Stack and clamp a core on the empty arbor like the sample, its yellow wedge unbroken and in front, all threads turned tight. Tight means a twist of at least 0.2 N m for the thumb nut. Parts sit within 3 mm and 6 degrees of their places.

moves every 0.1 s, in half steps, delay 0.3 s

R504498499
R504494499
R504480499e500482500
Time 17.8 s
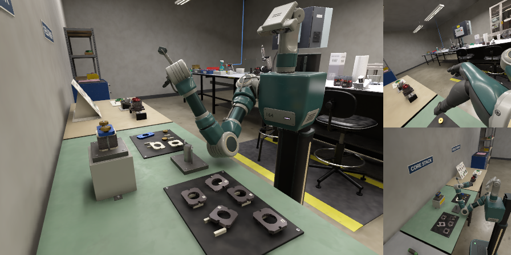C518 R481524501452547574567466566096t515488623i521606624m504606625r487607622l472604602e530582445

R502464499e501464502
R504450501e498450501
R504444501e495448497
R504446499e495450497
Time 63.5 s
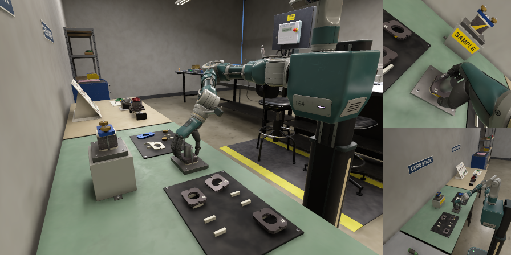C518 R495585442500600497411499454062t515508624i521585625m504585626r487585622l472581609e530518536

R551440415494496510500e447474446
R567490392494496510500e424484413
R570524387493496510500e419496388
R568546394493496510500
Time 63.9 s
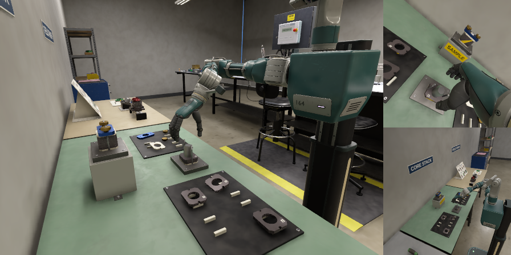C518 R499566436498600495412496454080t515499624i521594625m504594626r487595622l473593607e526512531

R563554405493496510500
R550548428494496508500
R536536450495498505500
R518518476
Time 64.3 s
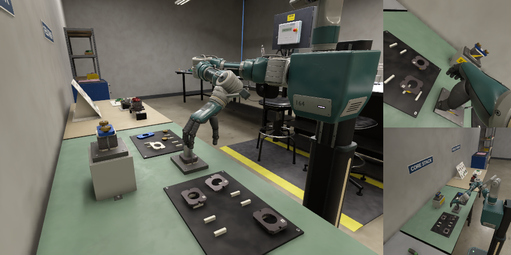C518 R512571414491599490414487452080t515499625i521594625m504594626r487595622l473593607e510514506

hold
R502500499
hold
R501502498502500499500t500502500i500497500m500498500r500499500l499497501
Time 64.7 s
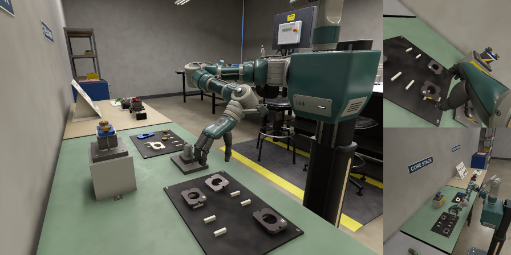C518 R518577405488598487414483451080t515499625i521594625m504594626r487595622l473593607e507519496

R500512494507500494500t500504500i500495500m500496500r500496500e497492490
R499526490515498485500i500495500m500495500
R500538484523498477500t500504500r500496500
R498546480525498472500t500504500i500498500m500499499r500497500
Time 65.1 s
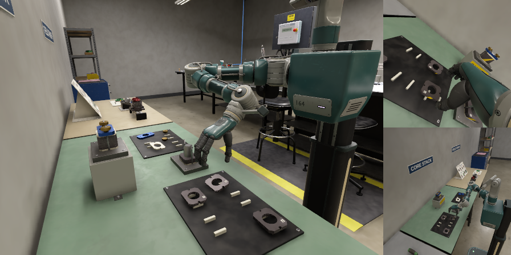C518 R518578405488599488414484451078t515500625i521593625m504593626r487595622l473592608e506518495

R500548484521498478500t500501500i500499500m500499500r500499500
R502544491513500486500t500503500i500497500m500499500r500499500
R503538497505500495500t501500500i501500500l501498501
R502530499t501500500i500501500
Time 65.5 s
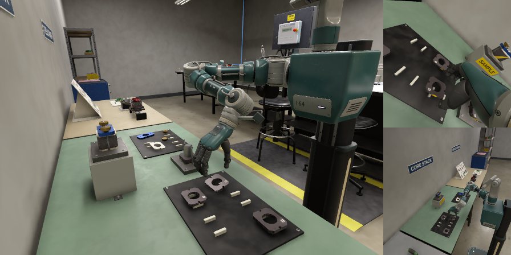C518 R517586402505600503414506449069t515505625i521589625m504589625r487590622l472590608e505519488

Rt500499500i500501500e501506502
R502506499l500501500
Rm500501500
hold
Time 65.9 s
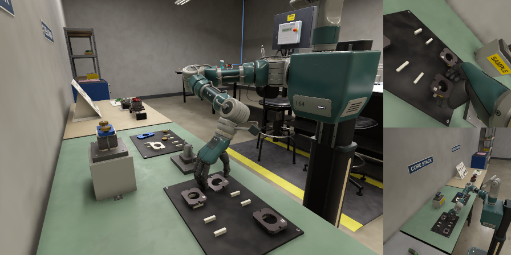C518 R517593402509599507415511449067t516506625i521587625m504588625r487589622l473589609e505522487

Rt500502500i500497500m500497500r500498500l500497500
R504506501501502496500t500508500i500491500m500492500r500492500l500491500
Rt500511500i500487500m500488500r500489500l500489500
R506508500503502495500t500511500m500489500r500489500l500490500
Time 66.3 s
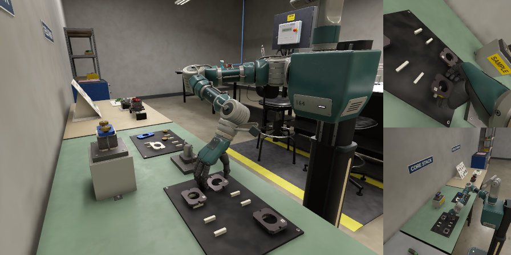C518 R517593402508599506415510449066t515505625i521587625m504587625r487589622l473589609e505522486

Rt500498500i500495500m500499500r500495500l500495500
Rt500503500i500499500r500496500
Rt500509499i500497500m500499499
Rt501516498i500494499m500497499
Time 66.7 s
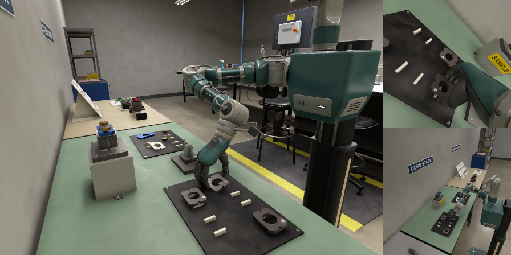C518 R517593402510599506414511450053t515511625i521579625m504579626r487577622l473577609e505522486

Rm500496499
Rt501515498i500491499m500493499r500497499l500498500
R504506501t500514498
hold
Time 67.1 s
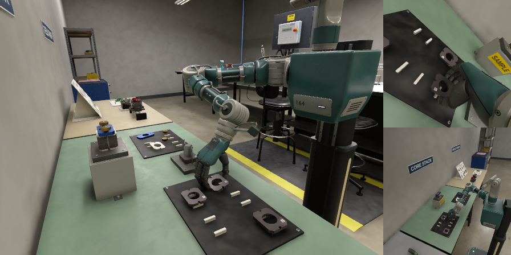C518 R517593402510599506414511450052t516513624i521580625m504580625r487576622l473577609e505522486

hold
R505500503
R505496503
R504494501
R504492499
hold
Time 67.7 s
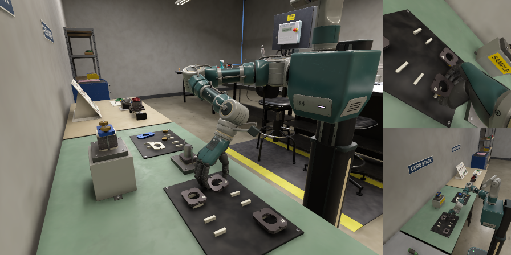C518 R517593402510599507414512450051t516513624i521580625m504580625r487574621l473575609e505522487

R504496499
R502500499t501514498i500493499m500493499r500499500l500498500
hold
R502498499
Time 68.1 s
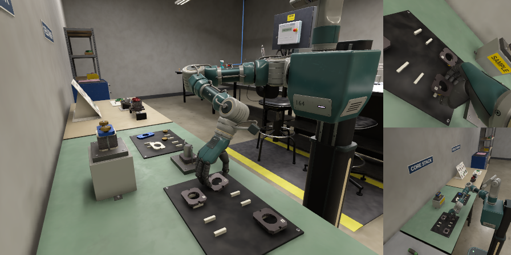C518 R518592402510599507414513450046t515516624i521576625m504578625r487573621l473575609e505521487

R502496499
R502490499
R502484499
R502474499
R504464499e500478506
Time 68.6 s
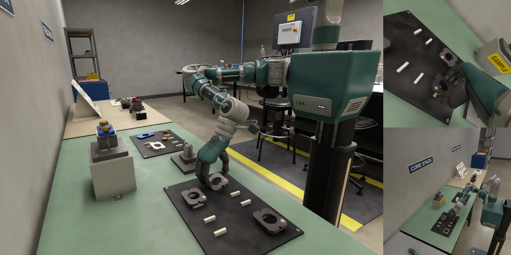C518 R518591402511599507414513450046t515516624i521576625m504578625r487572621l473573609e505521487

R503446497499500502500
R501432502497502505500
R491416521496502509500e509454539
R481410543495502512500e518452565
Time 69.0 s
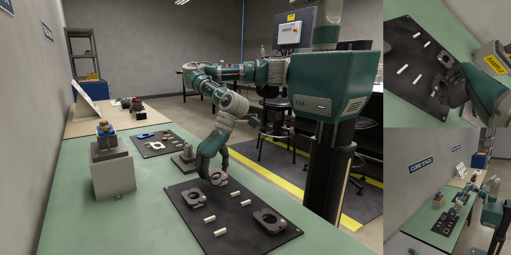C518 R518584402510599507414512450046t515516624i521576625m504578626r487572621l473573609e505516487

R465432574493502512500e534470607
R452466597493502512500
R446490611493502512500
R445498609494502514500
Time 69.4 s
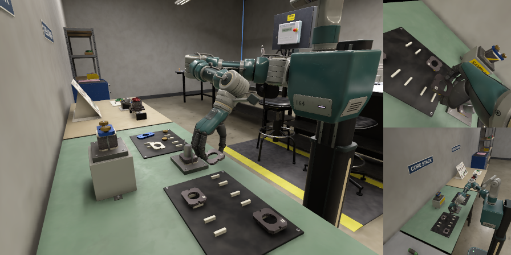C518 R513568410503600503413504451046t515516624i521576625m504578626r487572621l473573609e508508500

R448500604496502514500
R454502594495502512500
R464506570496502507500
R478510546497502505500
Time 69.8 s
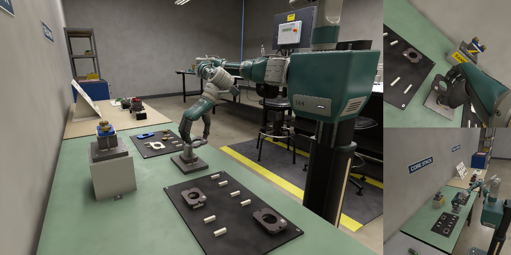C518 R501567433494600498412493452046t515516624i521576625m504578626r487572621l473573609e523513528

R491508519499502504500
R500504506
hold
hold
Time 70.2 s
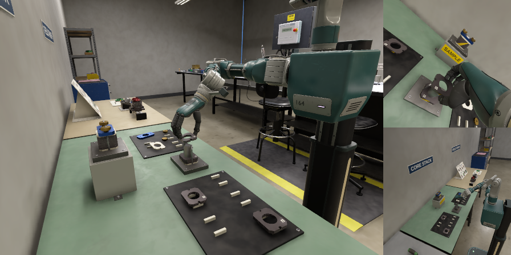C518 R494569443489599496412489454046t515516624i521576625m504578626r487572621l473573609e533516539

R506506500496500509500
R511514501495500518500
R513518501494498516500
R510516499496498509500
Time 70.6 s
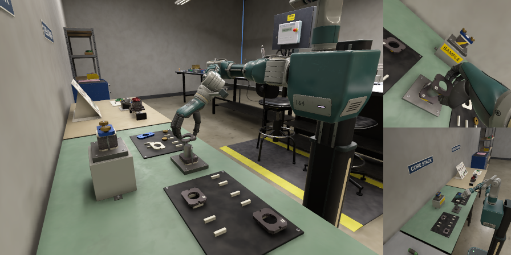C518 R494570443487599495412486454046t515516624i521576625m504578626r487572621l473573609e534516539

R506518498
R504522499
R502522499
R504522499
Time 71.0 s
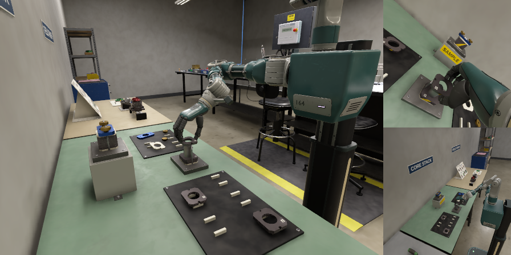C518 R496574444479597492414478454046t515516624i521576625m504578626r487572621l473573609e536518541

R504524499
R504524499
R504516499
hold
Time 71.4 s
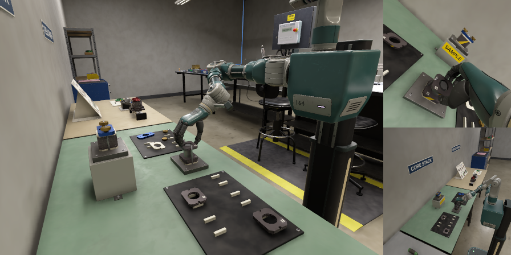C518 R496579444479597492414478454046t515516624i521576625m504578626r487572621l473573609e535519540

hold
hold
R504510499
R504524499e495500495
R504528499e494500493
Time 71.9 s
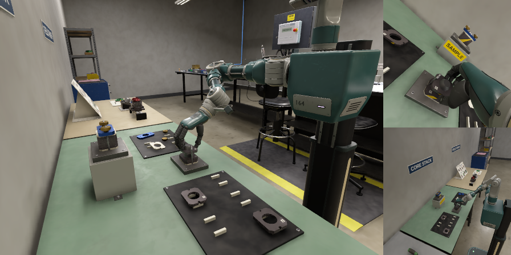C518 R496581444479597492414478454046t515516624i521576625m504578626r487572621l473573609e534520540

R504520499
R504510501
hold
hold
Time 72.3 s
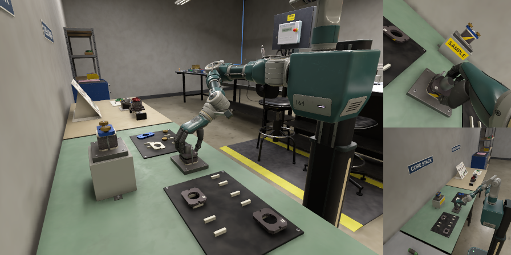C518 R496586444479597492414478454046t515516624i521576625m504578626r487572621l473573609e533520538

R502500499i500492500m501493499r500499500
R502500499500502500500t500506500i500498501m501499500r500505501l500505501
Rt500493501i500509501m500509500r500515501l500514500
Rt500484500i500517500m500515499r501517501l500520498
Rt500482500i500518499r500516500
R501496498m500509499r500511499
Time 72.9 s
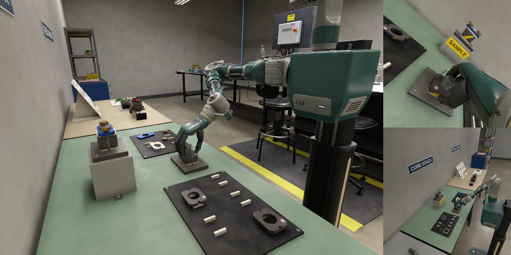C518 R496586444479597492414478454046t515517624i521577626m504579626r487574622l472576610e533520538

R504474499t500495500i500504500l500504499
R503446497i500500501
R503414495i500499500
R507396488
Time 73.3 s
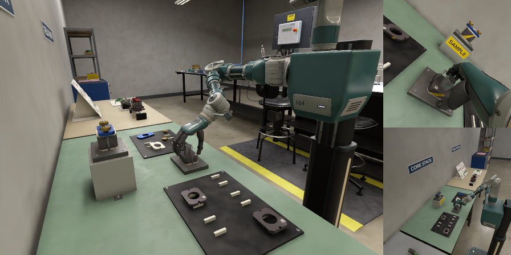C518 R496586444479598492414478454080t515499624i521595625m504594625r487593622l472594608e533520538

R527412455499498498500
R546444419498498494500
R555476393496500495500e404472396
R560494388496502495500
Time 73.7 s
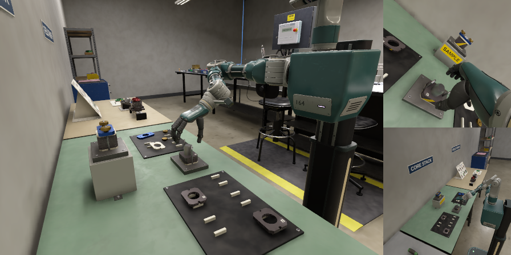C518 R496568442479597492414478455080t515499625i521594625m504594625r487595621l473594607e533516538

R567502390496500495500
R572506393496500495500
R567510392495500495500e441500350
R565514390495500495500e457508348
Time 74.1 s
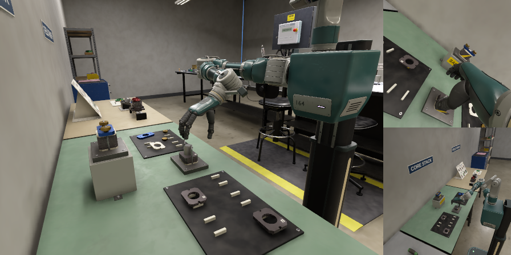C518 R508564421483598490413480455080t515499625i521594625m504594625r487595621l473594607e513512513

R565520390496500495500e473514346
R567522392496500495500e485520352
R565524392495500495500e498526361
R564528395495500495500e513534370
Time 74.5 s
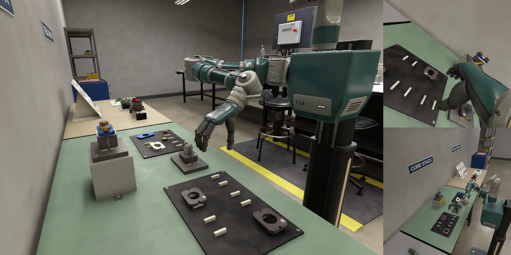C518 R522567399487598486412482456080t515499625i521594625m504594625r487595621l473594607e504514481

R561530398495500495500e521536382
R556528405495500495500e524530400
R544524429497500497500e526524422
R530516452498500499500e517514451
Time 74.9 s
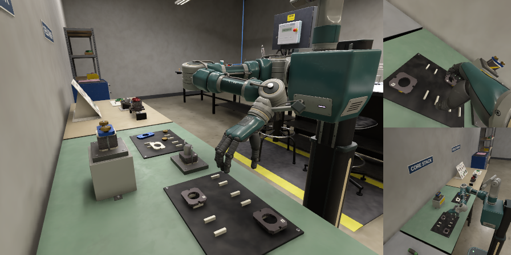C518 R535572377491598484411485456080t515499625i521594625m504594625r487595621l473594607e506519453

R516508477498500499500
hold
hold
hold
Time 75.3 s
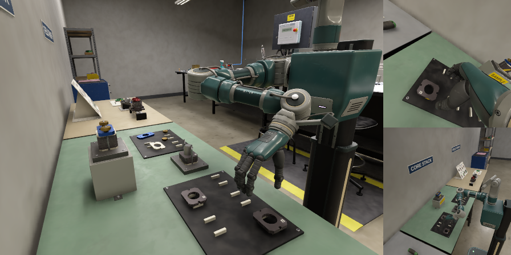C518 R543576364493598482411486457080t515499625i521594625m504594625r487595621l473594607e511523441

hold
hold
R504522484512500497500t500505500i500494500m500495500r500495500l500497501
R506546471523500493500
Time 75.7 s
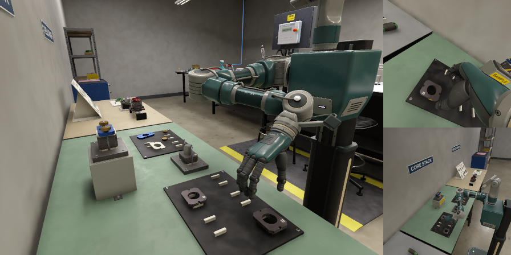C518 R543576363494598481411486457080t515499625i521594625m504594625r487595621l473594607e511523441

R509562466527500492500m500495500r500495500
R509562473523500493500m500499500r500497500
R506552486t500507500i500496500m500498500e513520480
R503538497504500499500t500501500i500499500m500499500
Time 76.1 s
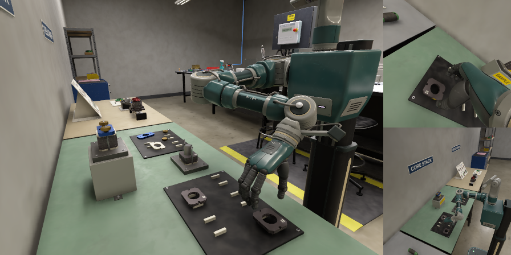C518 R544584359497600494410495456071t515503625i521589625m504590625r487590621l473589609e514526435

R502520501i500501500
Ri500502500
Rt500499500
hold
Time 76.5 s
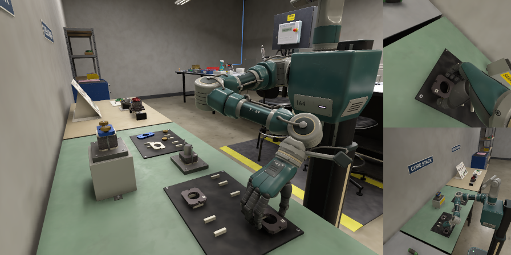C518 R545593358499600500410499455067t515506625i521587625m504588625r487589621l473588609e516530432

hold
hold
hold
R501500502
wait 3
Rt500502500i500497500m500497500r500497500l499500500
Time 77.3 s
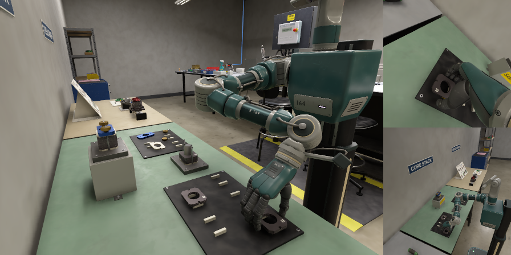C518 R545593358499600500410499456068t515505625i521588625m504588625r487589621l473589609e516530432

Rt500508500i500491500m500492500r500491500l499494500
Rt500511500i500487500m500488500r500488500l499491500
Rt500511500i500488500m500488500r500488500l500492499
Rt500505500i500497500m500489500r500494500l500492499
Rm500502500r501500500l500498500
Rt500512499i500497500m500502500r501500500
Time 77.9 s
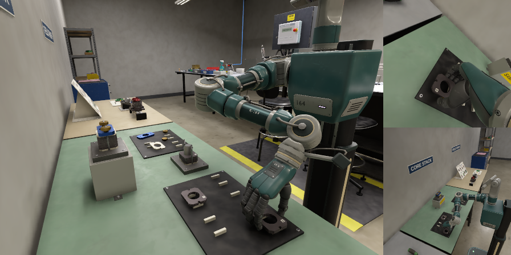C518 R545593358499600500410499456053t515512625i521579625m504580625r487579621l472581610e516530432

Rt500517498i500495499m500502499
Rt500515498i500494499m500498499r500499500
Rt500516498i500490499m500494499l500497500
hold
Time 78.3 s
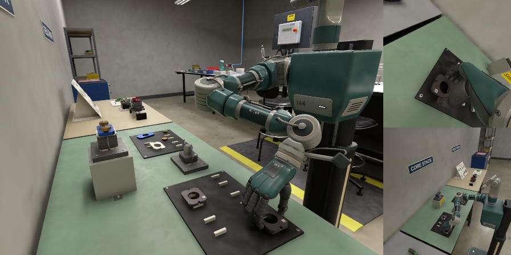C518 R545593358499600500410499455053t516512625i521579626m504580626r488578622l472577609e516530432

R502498499
hold
R502496499
R502484499
R502464499
R502440501
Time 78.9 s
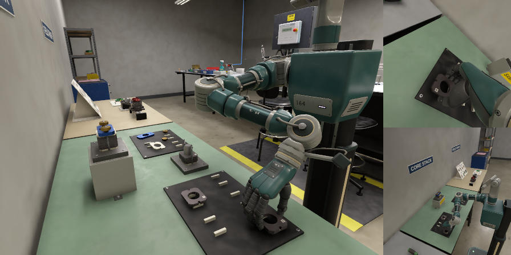C518 R545593358499600500410499456051t516513625i521579626m504579625r488579622l472575609e516530432

R498418507e490456509
R484408532e477442536
R465410562
R447438592
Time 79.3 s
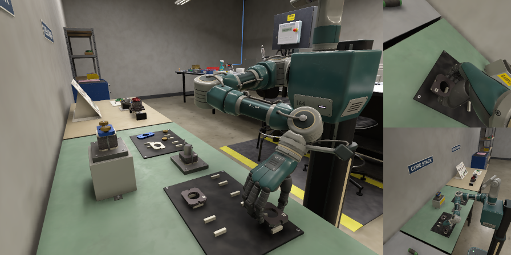C518 R545584358499600500410499456051t516513625i521579626m504579625r488579622l472575609e515524433

R438472611
R434494620502498499500e465494649
R434498620e479492660
R434498618e494492664
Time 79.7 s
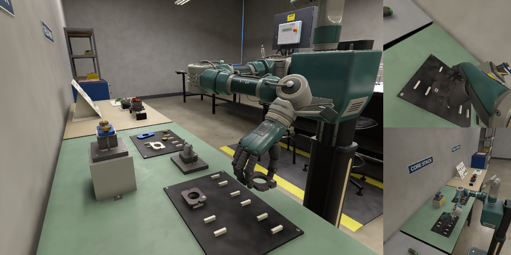C518 R536569372499600499411498455051t516513625i521579626m504579625r488579622l472575609e507517452

R436498618e510496668
R436496618500500500500e530496666
R436498618e547496667
R434500618e565502663
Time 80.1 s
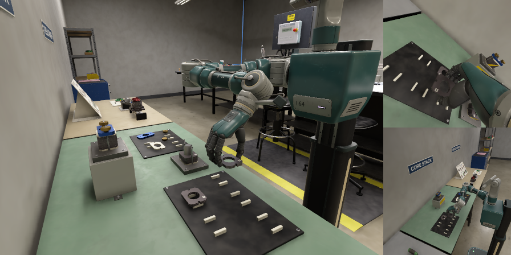C518 R522569397499600500411499454051t516513625i521579626m504579625r488579622l472575609e504516485

R433496617e578502652
R436498613e586506636
R441500606e590508612
R454506581e570506580
